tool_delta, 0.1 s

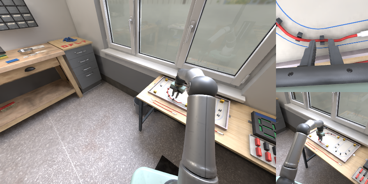R 321 604 615, 0 100 0, 71 1 -70, 24. Base. Camera 658, 0 67 74, 100 0 0

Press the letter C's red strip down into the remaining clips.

R504474502499500528491 B500500500
